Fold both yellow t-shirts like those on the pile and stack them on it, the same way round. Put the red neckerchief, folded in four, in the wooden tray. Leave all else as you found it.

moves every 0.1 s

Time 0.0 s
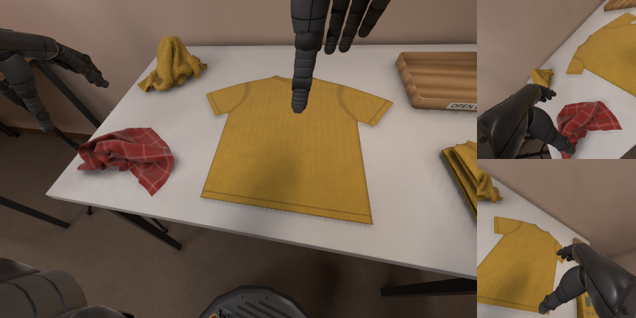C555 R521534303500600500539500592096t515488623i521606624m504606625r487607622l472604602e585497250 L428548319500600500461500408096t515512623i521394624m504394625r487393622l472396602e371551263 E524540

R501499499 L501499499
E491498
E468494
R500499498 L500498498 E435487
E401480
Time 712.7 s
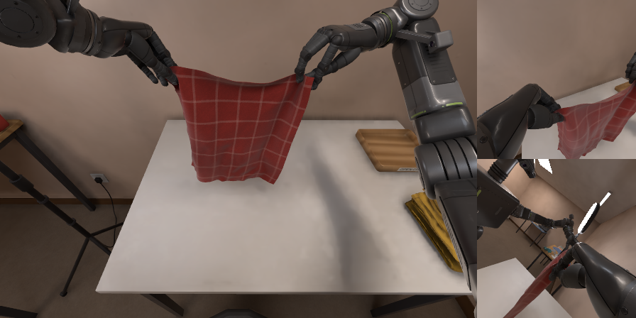C546 R540547348444581483425441470000t509559617i520537620m504567625r487552622l473554609e593562303 L471544349554584512494517402000t515458626i521448626m504452625r488453622l473451609e383532273 E500542

hold
hold
hold
hold
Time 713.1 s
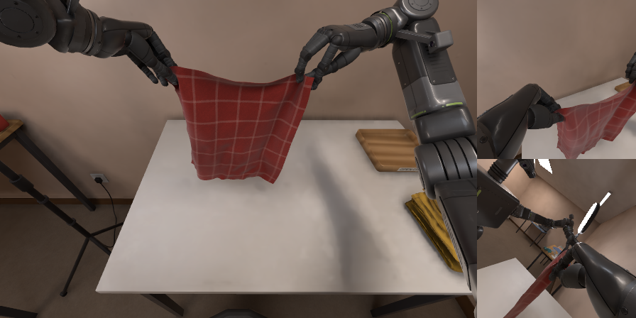C546 R540547348444581483425441470000t509559617i520537620m504567625r487552622l473554609e593562303 L471544349554584512494517402000t515458626i521448626m504452625r488453622l473451609e383532273 E500542

hold
hold
hold
hold
hold
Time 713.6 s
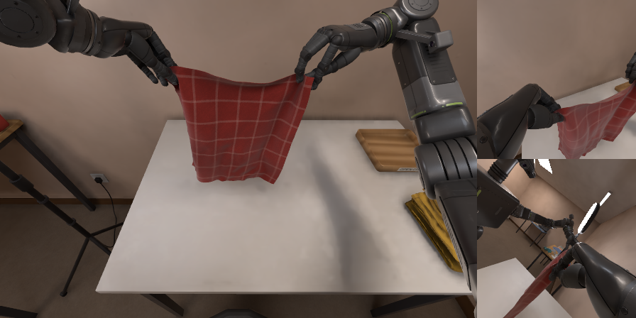C546 R540547348444581483425441470000t509559617i520537620m504567625r487552622l473554609e593562303 L471544349554584512494517402000t515458626i521448626m504452625r488453622l473451609e383532273 E500542

R500503498 L500503499
R500508498 L500508498
R501514497 L499514497499501499500
R501518496 L498518496
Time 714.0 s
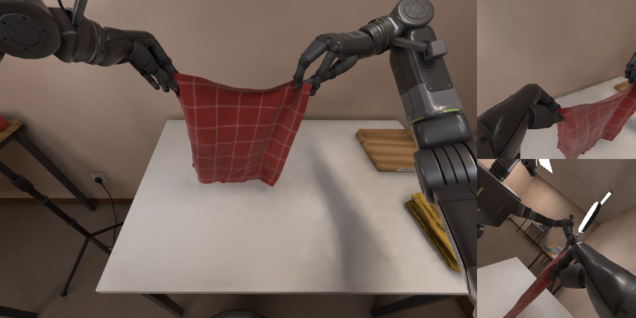C546 R540551348444581483425441470000t509559617i520537620m504567625r487552622l473554609e593564302 L470548349554583511494517402000t515458626i521448626m504452625r488453622l473451609e382533273 E500542

R501522494 L498522495499501499500
R501525492 L499524493499501499500
R501524489500499500500 L500523489498502499500
R501522486 L500522486498503499500
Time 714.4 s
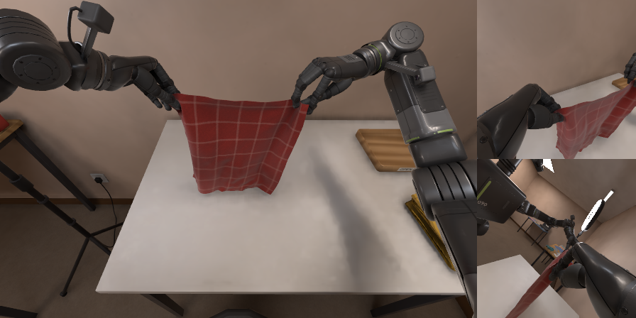C547 R541561344444581482425441469000t509559617i520537620m504567625r487552622l473554609e596572299 L470558345556583508492515401000t515458626i521448626m504452625r488453622l473451609e380538271 E500542

R500520482500498500500 L500521482499504499500
R500520479 L500520480499504498500
R500520478 L500519478498504498500
R501519477500499500500e514518483 L500519477498504499500e492506487
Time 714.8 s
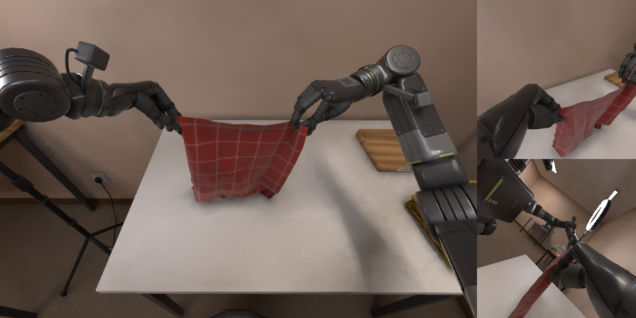C546 R540570337444581482425441468000t509559617i520537620m504567625r487552622l473554609e601581293 L470566338558582503487513402000t515458626i521448626m504452625r488453622l473451609e376543266 E500542

R501518478500498501500e513516484 L500519478498505499500
R500519478500497501500 L500519479498505499500
R500519479 L500519480497506499500
R500518479500498500500 L500518480496506499500
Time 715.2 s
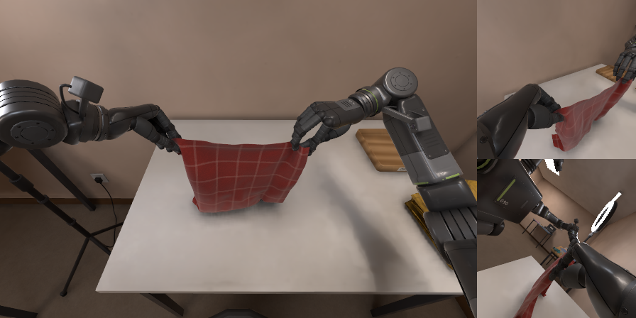C546 R541578328444581480427441466000t509559617i520537620m504567625r487552622l473554609e605588287 L470574329559581496480510403000t515458626i521448626m504452626r488453622l473451609e373546261 E500542

R501518479500498500500 L501518480496506499500
R500518479500497500500 L501518480496506500500
R501519479500497500500 L500519479496507500500
R500519479500497500500 L500519479496507499500
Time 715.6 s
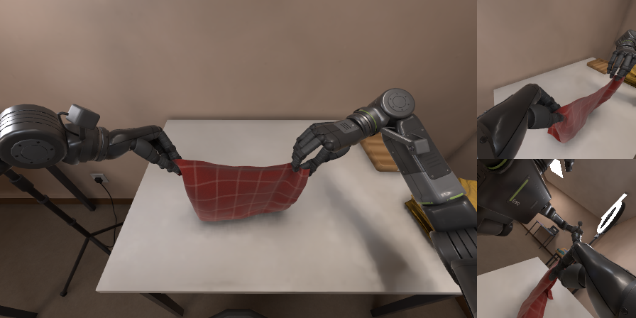C546 R541586320445581479428441463000t509559617i520537620m504567625r487552622l473554609e608594280 L470582321559580486471505404000t515458626i521448626m504452626r488453622l473451609e371548257 E500542

R500518478 L500519479496507499500
R500518478500498500500 L500518479496506500500
R501518479499497500500 L501517479496506500500
R501519478499497500500 L501518479496507501500
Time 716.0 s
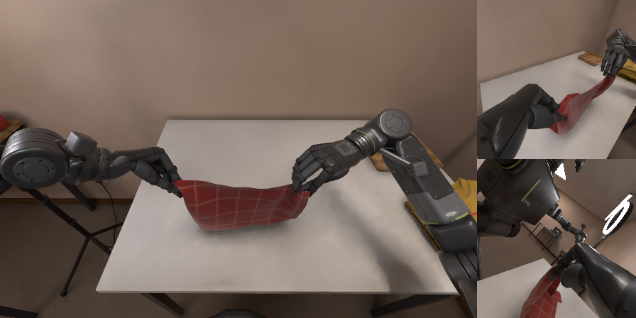C546 R541592313446581477429441461000t509559617i520537620m504567625r487552622l473554609e611598273 L470589313558579478464500407000t515458626i521448626m504452626r488453622l473451609e370551254 E500542

R500518478500498500500e509506482 L501519480495507501500
R500518479500498500500 L501518480495507501500
R500518479500497500500 L501518479495507501500
R500518479500497500500 L501517480496507501500
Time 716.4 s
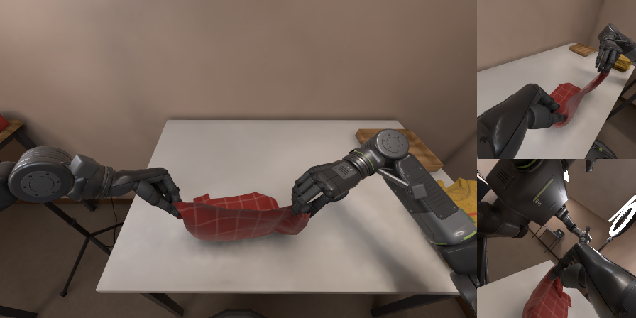C546 R540601303447581475430441459000t509559617i520537620m504567625r487552622l473554609e614601266 L470598304553577466454493412000t515458626i521448626m504452626r488453622l473451609e370553253 E500542

R500516480500498500500 L501516481496506501500
R501514483500498500500 L500514484496505501500
R501510487 L500510487497504501500
R500507491 L500507491498503501500
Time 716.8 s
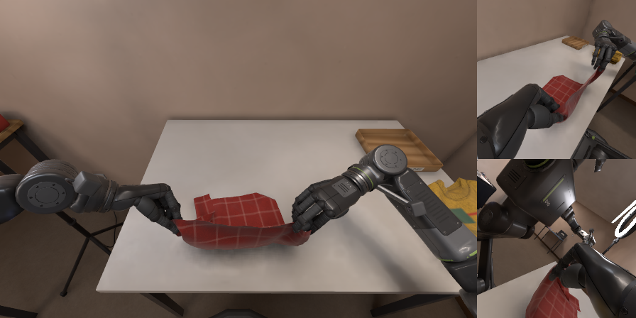C546 R541606297447581474431441457000t509559617i520537620m504567625r487552622l473554609e616603260 L470603298550576459448488415000t515458626i521448626m504452626r488453622l473451609e369555252 E500542

R500503495 L501504495499502500500
Le500497501
hold
hold
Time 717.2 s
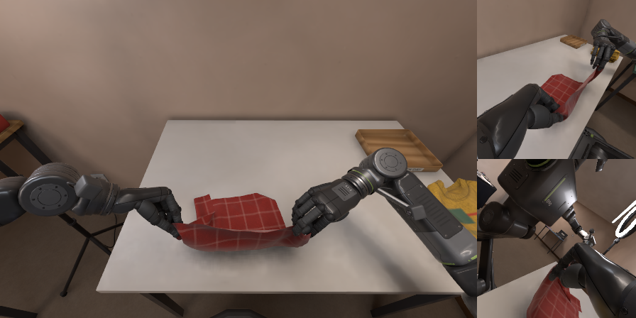C546 R541607296447581474431441457000t509559617i520537620m504567625r487552622l473554609e617604259 L470604297550576458447488416000t515458626i521448626m504452626r488453622l473451609e369554252 E500542

L500499500
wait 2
R500499501
hold
R500500501
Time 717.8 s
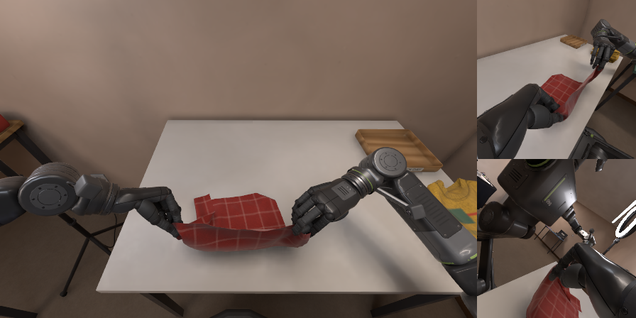C546 R541607296447581474431441457000t509559617i520537620m504567625r487552622l473554609e616604259 L470604297550576458447488416000t515458626i521448626m504452626r488453622l473451609e369554252 E500542

hold
hold
hold
R500496502 L500497502501500501500
R500493504 L500493505502500501500
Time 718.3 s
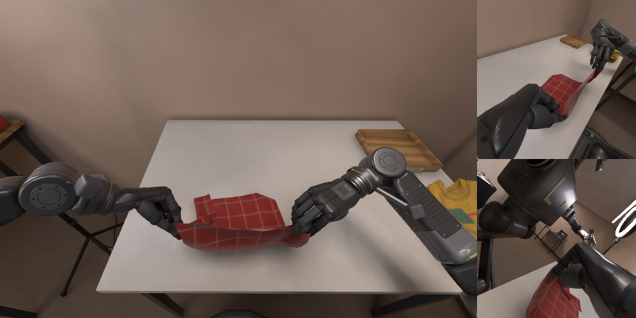C546 R540607297447581474431441457000t509559617i520537620m504567625r487552622l473554609e616604259 L470604297549576458447488416000t515458626i521448626m504452626r488453622l473451609e369554252 E500542

R500488507500500499500 L501488510503501502500
R500485509 L501484512503501503500
R500481512501501498500 L501481515504501503500
R500479512 L501479517505501503500
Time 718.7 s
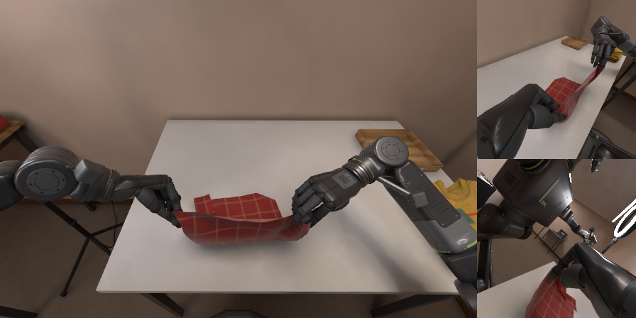C546 R540602300448582474430442457000t509559617i520537620m504567625r487552622l473554609e615602264 L470598302546580461447490416000t515458626i521448626m504452626r488453622l473451609e370552255 E500542

R500478512502501498500 L501478518506501504500
R500478510 L501477518506501504500
R499478509501501498500 L501478518505501504500
R499479507501501499500 L501478518505501503500
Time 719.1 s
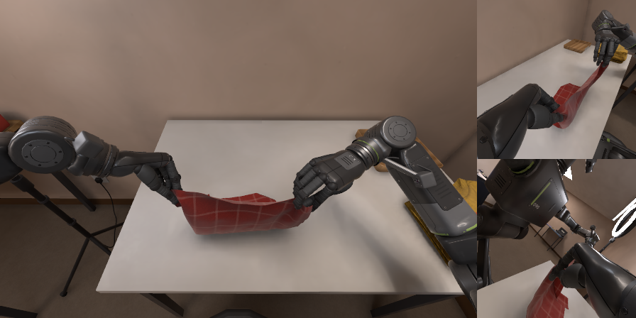C546 R540593305450583476428445457000t509559617i520537620m504567625r487552622l473554609e614598270 L470590310541585467446494416000t515458625i521448626m504452626r488453622l473451609e372549260 E500542

R499479505501502499500 L501478518505501503500
R499478503501502498500 L501478518506501503500e507487512
R498477501501502498500 L501477518506502504500
R498477500501502498500 L501477518505504504500
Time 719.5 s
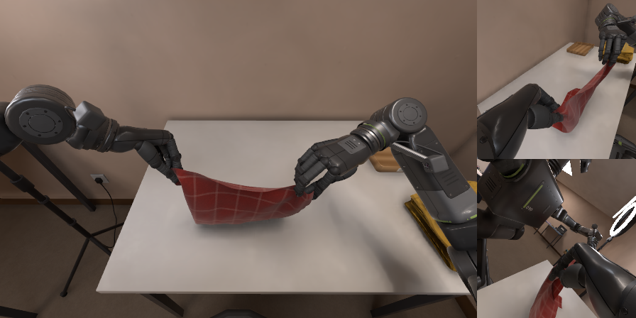C546 R540585307452585479426448458000t509559617i520537620m504567625r487552622l473554609e613594274 L470581318537589473445497417000t515458625i521448626m504452626r488453622l473451609e375545265 E500542

R496476499501502498500 L501476518505505503500
R495475499501502497500 L500475519506505503500
R494475499501502497500 L500475518506504503500
R493475499501502497500e500485513 L500475518505504503500
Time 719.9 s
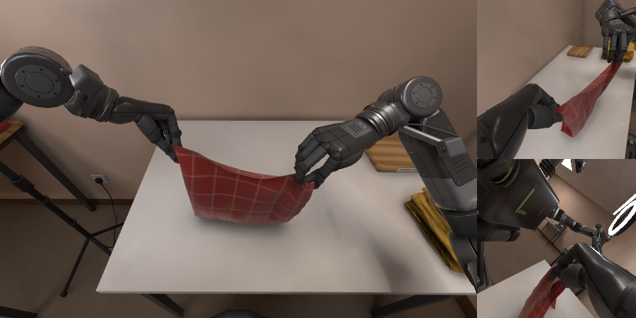C546 R538575307455587481423451460000t509559617i520537620m504567625r487552622l473554609e613590279 L470572326531592477440501420000t515458625i521448626m504452626r488453622l473451609e379542271 E500542

R492476499501502498500 L500476518505504503500
R492477499501502498500 L500477519505504504500
R491478499502502498500 L500478518506504504500e511486511
R490480498502503497500 L500480517506505503500
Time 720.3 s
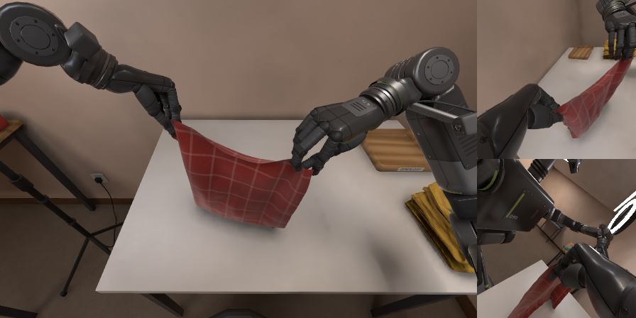C546 R535566307457589484420454461000t509559617i520537620m504567625r487552622l473554609e612583284 L470563334525595482435503424000t515458625i521448626m504452626r488453622l473451609e383537276 E500542

R489482498501503497500 L500482517506505503500
R489484498501503497500 L501485517505505503500
R488486498501503497500 L502487518505507503500
R486487495501504497500 L503488518505509502500
